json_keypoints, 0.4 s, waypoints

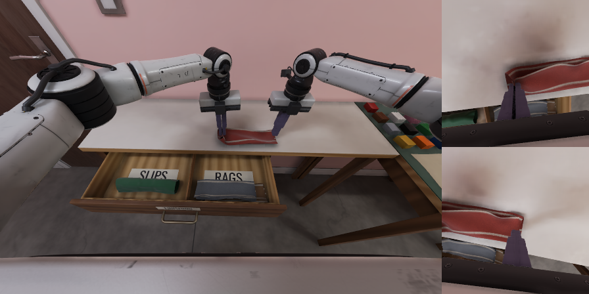R 556 -218 845, 0 6 -100, 2 -100 -6, 0. L 557 -6 847, 1 -6 -100, 2 -100 6, 3. Base. Head 0 52. Camera 145 0 1274, 61 0 -79, 0 -100 0
{"right": {"points": [555.9, -224.5, 965.2, 555.6, -207.8, 846.0, 555.9, -227.8, 844.9]}, "left": {"points": [556.6, 1.6, 966.7, 557.4, -17.2, 847.7, 557.1, 5.5, 846.3]}, "base": [0.0, 0.0, 0.000], "head": [0.000, 0.909]}

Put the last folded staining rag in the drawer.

{"right": {"points": [554.1, -219.7, 972.8, 553.9, -201.8, 853.6, 554.2, -224.2, 852.4]}, "left": {"points": [555.5, 5.6, 974.6, 555.4, -14.1, 855.7, 554.9, 10.2, 854.1]}}
